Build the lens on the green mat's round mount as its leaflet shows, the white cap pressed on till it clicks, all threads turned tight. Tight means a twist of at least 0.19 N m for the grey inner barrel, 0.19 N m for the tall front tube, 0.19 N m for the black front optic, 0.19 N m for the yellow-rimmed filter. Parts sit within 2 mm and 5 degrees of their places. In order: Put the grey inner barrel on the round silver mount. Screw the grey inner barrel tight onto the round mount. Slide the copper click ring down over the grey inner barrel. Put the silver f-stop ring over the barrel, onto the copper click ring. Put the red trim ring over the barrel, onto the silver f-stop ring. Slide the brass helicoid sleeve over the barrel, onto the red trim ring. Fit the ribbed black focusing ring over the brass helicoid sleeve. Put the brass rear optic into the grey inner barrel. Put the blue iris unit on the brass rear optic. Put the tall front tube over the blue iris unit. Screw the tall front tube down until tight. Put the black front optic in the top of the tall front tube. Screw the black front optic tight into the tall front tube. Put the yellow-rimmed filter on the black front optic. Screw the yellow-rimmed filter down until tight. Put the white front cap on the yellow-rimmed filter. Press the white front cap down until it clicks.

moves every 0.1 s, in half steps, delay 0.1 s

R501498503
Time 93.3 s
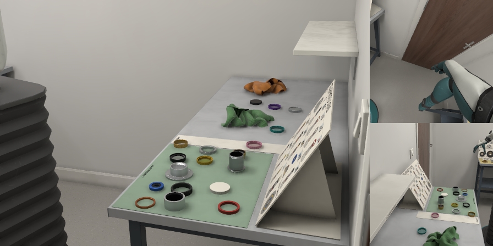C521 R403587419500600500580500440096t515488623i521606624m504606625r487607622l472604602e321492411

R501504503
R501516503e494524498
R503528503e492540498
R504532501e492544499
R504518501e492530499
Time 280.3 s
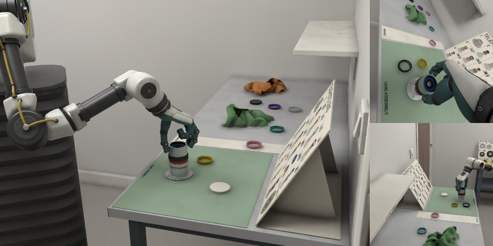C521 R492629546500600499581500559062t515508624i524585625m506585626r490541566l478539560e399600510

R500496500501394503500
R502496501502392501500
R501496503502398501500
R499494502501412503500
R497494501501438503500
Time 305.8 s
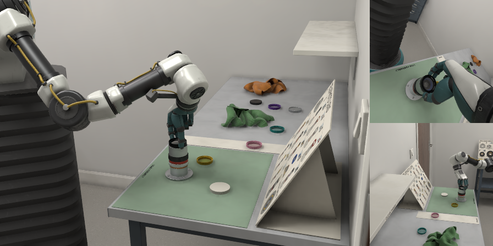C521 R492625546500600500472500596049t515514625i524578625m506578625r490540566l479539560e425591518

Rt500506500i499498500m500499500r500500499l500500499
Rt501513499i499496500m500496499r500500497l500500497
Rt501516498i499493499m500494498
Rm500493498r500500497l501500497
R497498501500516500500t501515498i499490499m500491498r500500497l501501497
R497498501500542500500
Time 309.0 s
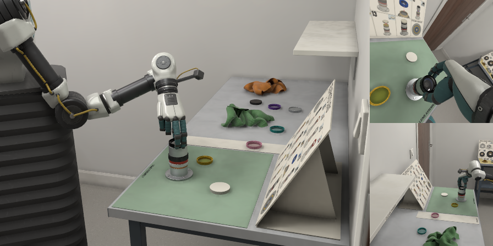C521 R492626545500600500522500402050t514513624i524579626m506579626r490543556l478542551e412605563

R497496501500406500500t500496500i500505500m500505500r500498506l501498505
R496496499501388498500t501499500m500502500r500499505l500498504
R496496499501382498500r500499503l501498504
R498496499501384498500r500500502l500499504
R499496502500388500500i500499499m500500499r500500502l501499504
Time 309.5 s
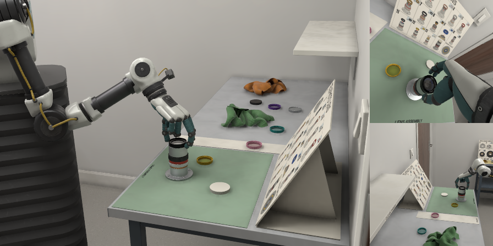C521 R492626546500600500587500451060t515509624i524585626m506585626r490541561l478540555e399611549

R499496504500394500500r500500502l500500503
R499496504502398501500r500500502
R497498501502400501500r500500502l500500501
R497498501502398501500
R497498501502398501500r500499502
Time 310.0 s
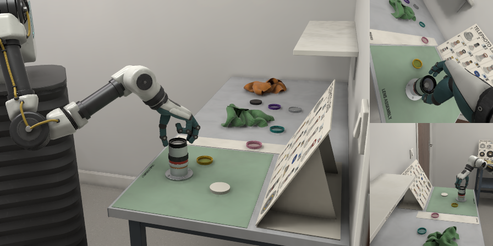C521 R492626546500600499590500544059t515509624i524584625m506584625r490541564l478539559e398602513

R500496500502396501500
R502496501501394503500
R502494501501392503500
R501494503502398501500
R499494502502412501500
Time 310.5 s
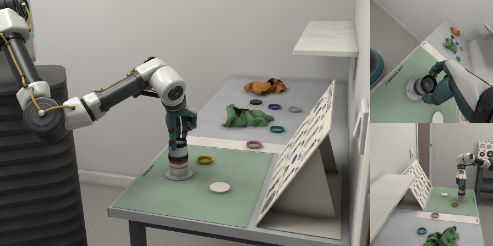C521 R492626546500600499516501599059t515509624i524584625m506584625r490540566l478539560e415592508

R497496501500438500500
R497496501499472502500
R496496499499494502500
hold
Rt500501500i500498500m500499500
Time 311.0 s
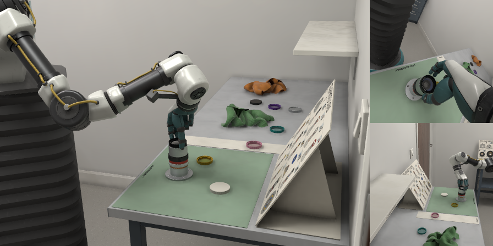C521 R492625546500600501471499596059t515509624i524584625m506584625r490540566l478539560e425591518

Rt500505500i500494500m500495500
hold
Rt500505500i500495500m500495500
Rt500504500i500495500m500495500
Rt500499500i500500501
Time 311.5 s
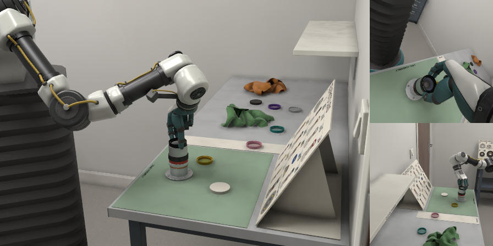C521 R492625546500600500471500596049t515514624i524578625m506578625r490540566l478539560e425591518

Rm500499500
Rt500505500i499497500m500499500r500500499
Rt500512499i499494499m500496499r500500497l501501498
Rt501516498i499492499m500493499
Rt501514498r500500497l501501497
R497498501500514500500t501515498i499491499m500492498r500500497
R499498502498538499500l500500498
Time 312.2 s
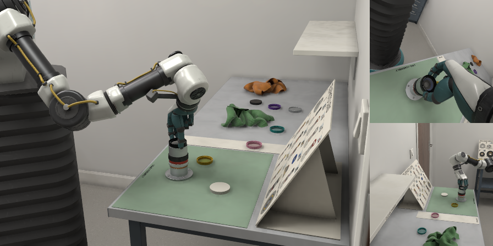C521 R492625546500600500472500596047t515515624i524578626m506577625r490540563l479540557e425591518

R497496501498568499500r500500497l500500498
R497496501501594498500r500500497l500500498
R497498501501606498500
R497498501500606500500r500501497l500501498
R499498502500604500500
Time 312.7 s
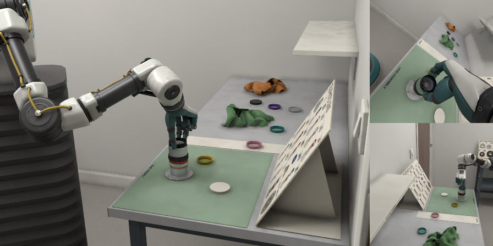C521 R492626545500600500543500590047t514515624i524577626m506577625r491540559l479540554e411592505

R499498504501606498500
R499498504499604497500t502515498r499501499l500501498
R499498502498602499500
R499498502498602499500
R499498502498604499500t503515498r500502499
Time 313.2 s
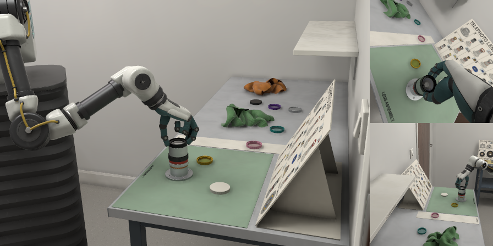C521 R492626545500600501598500519047t514515624i524577626m506577625r490542557l478542551e397605518

R499498504497606501500
R499498504499608502500
R499498504499610502500
R499498504497610501500
R499498504497606501500
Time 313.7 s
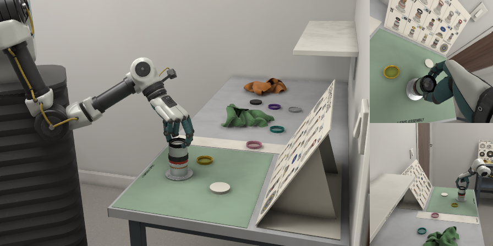C521 R492626545500600501571501430047t515515625i524577626m506577625r490543556l478542551e400610552

R501496504497594501500
R499496504499574502500
R499496504499542502500
hold
hold
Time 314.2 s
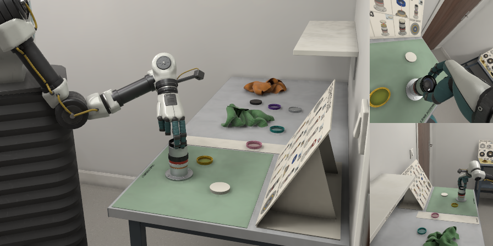C521 R492626545500600500516500401047t514515625i524577626m506577625r490543556l478542551e413605563

Ri499493499
Rt502507499i500496499m500497499
R499498504500498500500t500499500i500501500m500501500
R499498504500492500500t500497500i500502500m500502500
R499496502500484500500t500496500i500504500m500504500
R499496502500460500500t500494500i500507500m500506500r500498502l500499502
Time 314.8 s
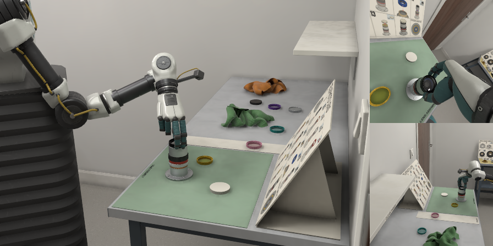C521 R492626546500600500520500402051t514513624i524579626m506579625r490543556l478542551e413605563

R497496501500432500500t501496500r500499504l500499503
R496498501500404500500t501498500i500503500r500498507l501497504
R496498501500388500500t501500500l501499505
R498496499500384500500t500501500r500500504
R500496500501386498500r500500502l500500503
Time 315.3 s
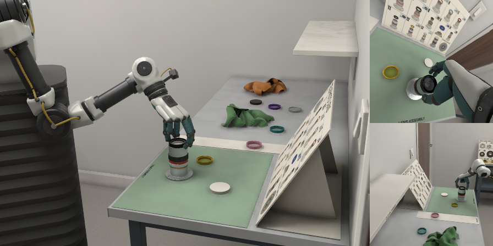C521 R492626546499600500582501442061t515509624i524585626m506584625r490541563l479539556e401610554

R499496502501388498500r500500502
R497496503500396500500l500500502
R497496503502398501500r500500502
R499498502502400501500r500499501
R499498502502398501500
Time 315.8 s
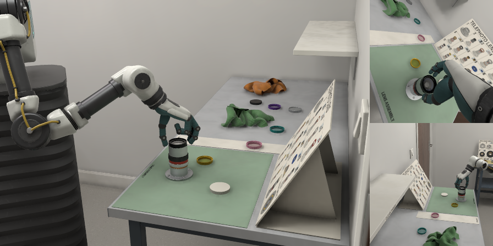C521 R492626546500600499594500535060t515510624i524585626m506584625r490541566l478539559e397605520

R500496500502396501500
R500496500502396501500
R500496500501394503500
R500496500501392503500
R501494503502398501500
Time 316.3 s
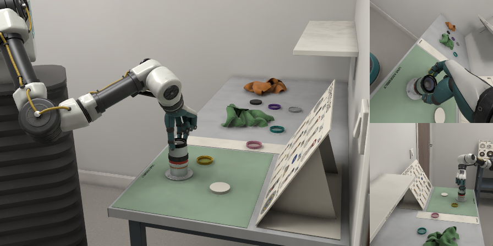C521 R492626545500600499526501597060t515510624i524585626m506584625r490540566l478540559e410593505

R499494502502412501500
R497494501502440501500
R497496501499472502500
hold
R497496501
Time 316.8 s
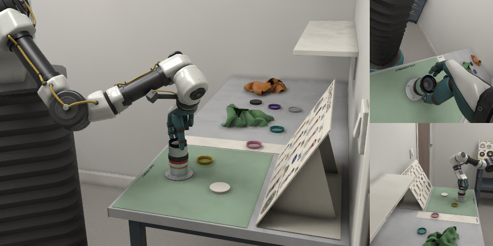C521 R492626546500600500471500596060t515510624i524585626m506584625r490540566l478540559e425591518

R497496501500500500500t500501500i500499500m500499500
Rt500505500i500495500m500495500
hold
Rt500504500i500495500m500495500
Rt500499500i500495500m500495500
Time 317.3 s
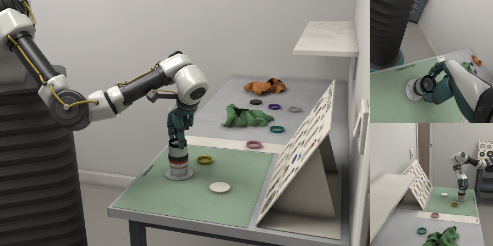C521 R492626546500600500471499596052t515513625i524580626m506580625r490540566l478540559e426591518

Ri500495500
Ri500494500m500496500
Rt500504500i499498500m500499500
Rt501510499i499496499m500497499r500501498l500500498
Rt501516498i499494499m500495499r500500497
Rm500494498r500500497l501500497
R497496501500516500500t501515498i499491498m500492498r500500497
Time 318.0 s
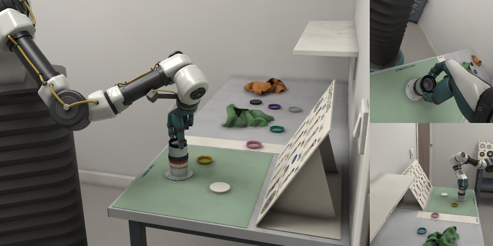C521 R492626546500600500471500596047t515514624i524577625m506577625r490540564l478540558e426591518

R497496501498540499500r500500497l501501498
R498496499498568499500r500500497l500501498
R498498499501592498500i499491499r500500497l500500498
R498498499501604498500l500500498
R497496501500606500500r500501497l500501498
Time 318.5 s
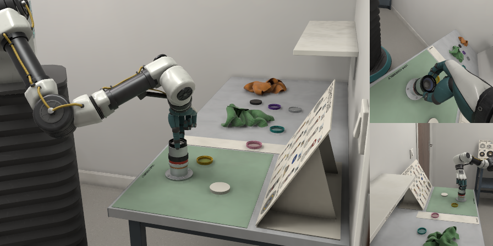C521 R492626546500600500516500599046t514515624i524576625m506576625r490540560l479540554e415592508

R497496501500606500500
R497498503501604498500
R497498503499606497500r499501499l500501498
R499496504498604499500
R499498504498602499500
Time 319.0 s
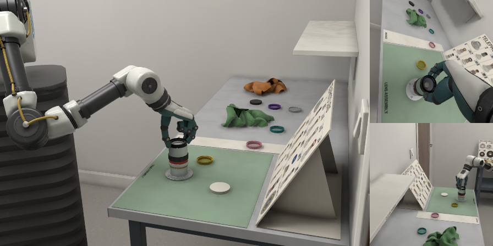C521 R492626545500600501590500545046t514515624i524576625m506576625r490541557l478542552e398601512

R499498502498604499500t503514498r500502499
R499498502499606502500
R499498504499608502500
R499498504497610501500
R499498504497612501500
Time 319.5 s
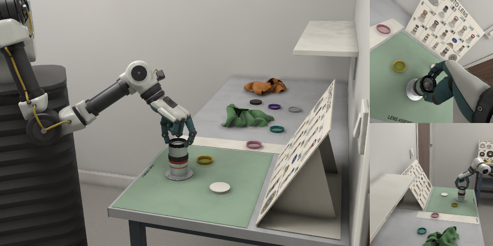C521 R492626545500600501589501454046t514514624i524576625m506576625r490543556l478542551e398611547

R498496506497608501500
R498496506497594501500
R499496504499572502500
R499496504499542502500
hold
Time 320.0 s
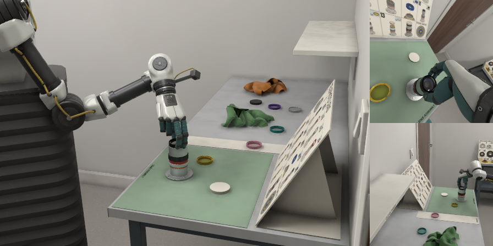C521 R492626545500600500523500403046t514514624i524576625m506576625r490543556l478542551e411606562

Rt504515498
R499496504500500500500
Rt503511499i499494499m500495499
Rt500503500i500498500m500498500
R501496504500498500500t499499500i500501500m500501500
R499496504500492500500t500497500i500503500m500503500
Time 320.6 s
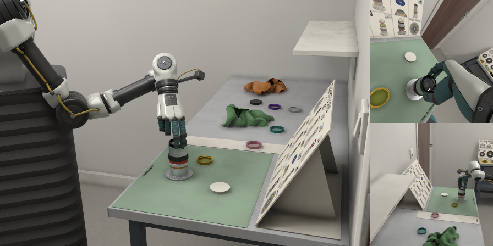C521 R492626545500600500516500401047t514514624i524576625m506576625r490543556l478542551e413605563

R499498504500482500500t500495500i500506500m500506500
R497498503500456500500t501495500i500508500m500507500r500500503l500499501
R497498501502428501500t501498500i500505500r500498506l501498505
R496498499500404500500m500502500r500496505l500498504
R498496499500388500500r500498505l501498506
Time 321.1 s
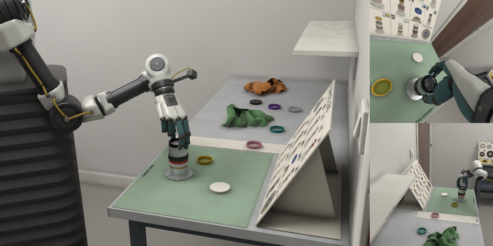C521 R492626546499600500545501411061t514509624i524584626m506584625r490543559l478541552e407608560

R497496501501382498500r500501503
R499496502501384498500r500501503l501499504
R497496501501390498500r500500502
R499496502500394500500
R499496504502398501500r500499501
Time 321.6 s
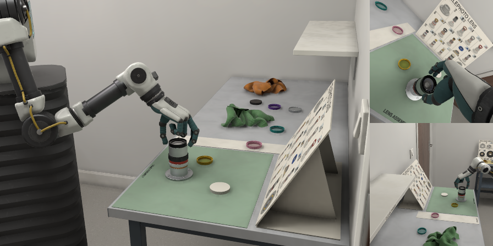C521 R492626545500600499600500492060t515509624i524584625m506584625r490541565l479539559e396610534

R499496504502398501500
R497498501502398501500
R498498499502398501500
R500496500502398501500
R502496501501394503500
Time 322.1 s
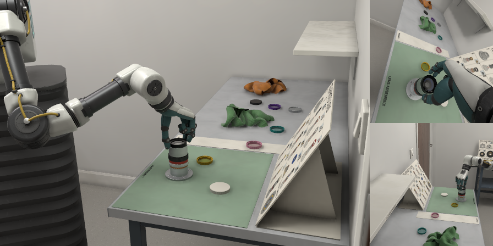C521 R492626546500600499566500575060t515509624i524584625m506584625r490540566l479539559e403596505

R502496501501392503500
R501494503502398501500
R499494502502412501500
R497496501500444500500
R497496501500474500500
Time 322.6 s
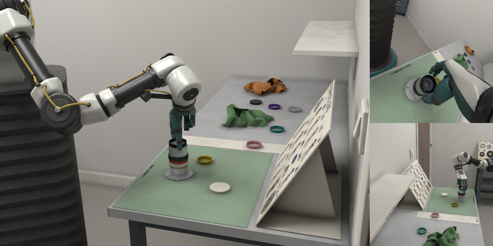C521 R492626546500600500482500598060t515509624i524584625m506584625r490540566l479539559e423591515

hold
hold
hold
R497496501
Rt500505500i499495500m500495500
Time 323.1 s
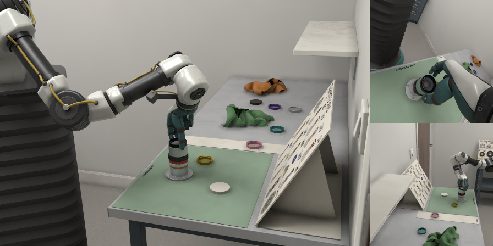C521 R492626546500600501471499596060t515509624i524584625m506584625r490540566l479539559e425591518

hold
Rt500505500i500495500m500495500
Rt500504500i500495500m500495500
Rt500499500i500495500m500495500
Ri500499500m500495500
Rt501507499i500497499m500498499
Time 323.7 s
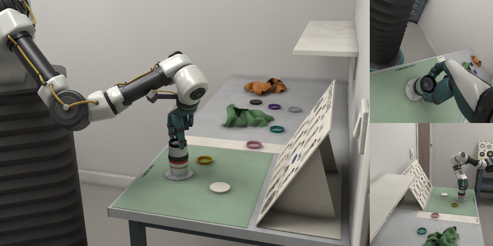C521 R492626546500600501471499596049t515513624i524578626m506578625r490540566l479539559e425591518

Rt501517498i499493499m500494498r500500498l500501498
Rt502526496i499488498m500490497r500500497l501500497
Rm500489497l501500497
R497496501500508500500t502525495i499486498m500487497r500500497l501500497
R497498501500532500500r500500497
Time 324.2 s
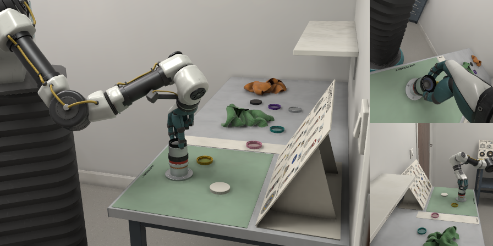C521 R492626546500600501472500596046t515516624i524577625m506576625r490540563l479539556e425591518

R497498501498560499500l500500498
R496498501498586499500r500500497l500500498
R497498501500602500500
R497498501502608501500r500501497l500501498
R497498501501610498500
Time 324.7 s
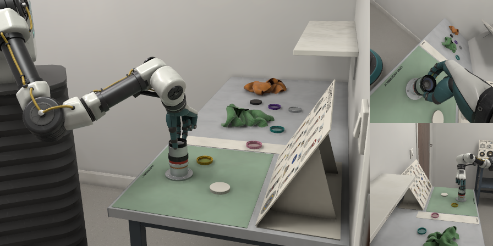C521 R492626545499600499537501593046t513516624i525577625m506576625r490540559l479539553e412592506

R497498503501608498500
R499498504501606498500
R499498504500606500500t505524495r499501499l500501499
R499498504498606499500
R499498504498606499500
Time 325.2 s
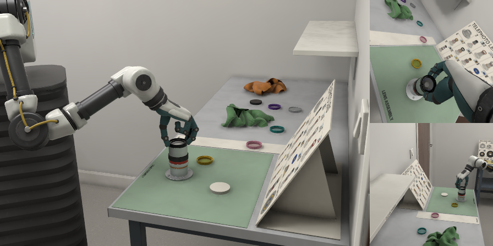C521 R492626545500600501597500522046t514516624i525577625m506576625r490541557l479541552e397604517

R499498504497608501500r500502499l500501499
R499498504499610502500
R499498504499616502500
R501498504497616501500
R501498504497604501500
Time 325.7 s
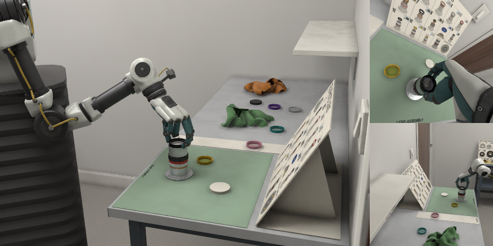C521 R492626545500600501572501431045t513516624i525576625m506576625r490543556l478542551e400610552

R499498504498586499500t509525495i497487497
R499498504498566499500
R499496504499550502500t513525495
R497496503499530502500
hold
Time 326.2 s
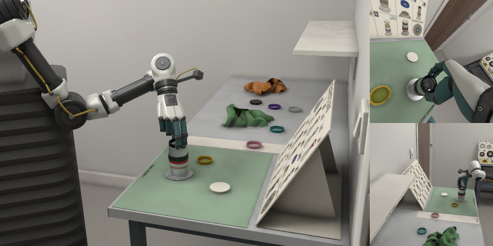C521 R493626545500600500518500402045t513515624i525575625m507577626r490543556l478542551e412605563

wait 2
Rt503519497i498491499m499489497
Rt500506499i499497499m500496499
Rt500499500i500501500m500501500
Rt500497500i500503500m500503500
Rt500495500i500505500m500505500
Rt498492500i499509500m500508500r500498504l500498504
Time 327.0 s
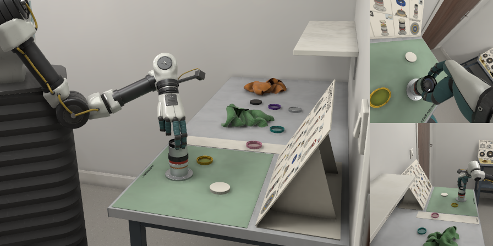C521 R492626546500600500516500401051t518513624i525578625m507580626r490543556l478542551e413605563

Rt498494500m500506500r500499503l500499503
Rt498498500i500504500m500503500r500498507l501498506
Rr500500504l501499503
Rm500499500r500500504l500500502
R497496501500498500500r500500502l500500502
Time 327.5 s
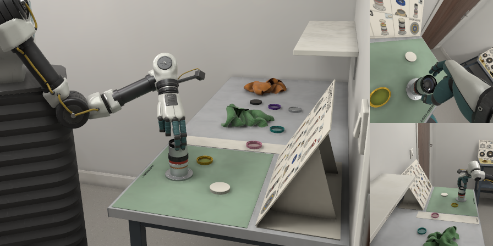C521 R492626546500600500516500401063t516508624i524586625m507586626r490541562l479539556e413605563

R497490501500490500500r500500502
R497484501500478500500r500500502
R501476504500464500500r500500502l501500502
R505472510499454497500r500499501
R517482526499446491500r500499501
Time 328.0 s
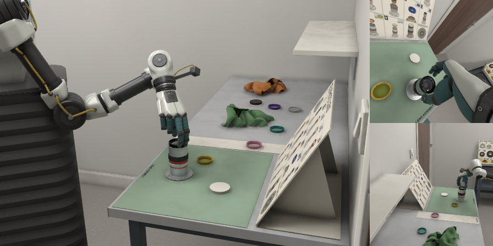C521 R493623546500600500535500406062t516508624i524586625m507585626r490541566l479539559e411606562

R530498543499442485500
R533508546499440483500
R529512541498440480500
R524514535496440480500
R523518533493440481500
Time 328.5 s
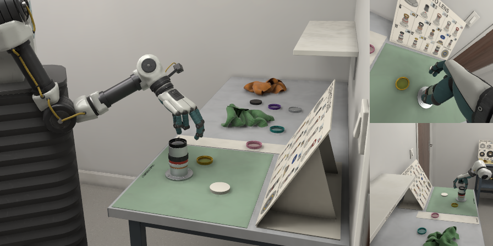C521 R501624556513599501577491437062t516508624i524586625m507585626r490540566l479539560e403609564

R523520533492440480500
R523522533490442480500
R523528533488444479500
R522532530487448481500
R515536524490456484500
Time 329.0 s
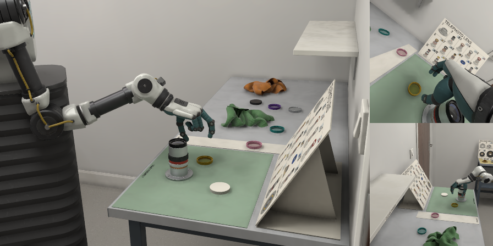C521 R508630564528596503595472485062t516508624i524586625m507585626r490540566l479539560e395611558

R510536516493468489500
R504524508496482494500
hold
hold
hold
